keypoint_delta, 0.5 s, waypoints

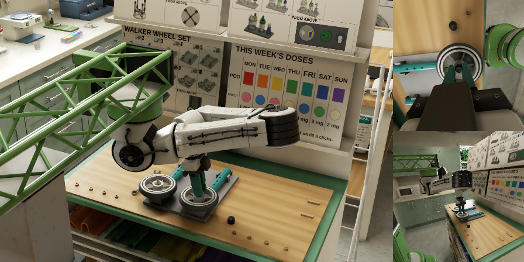R 19 952 1388, 17 98 -6, -37 1 -93, 20. Base. Camera 1059, 0 47 88, 100 -1 0

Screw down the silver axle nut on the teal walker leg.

R517501494438504517483503513 B500500500
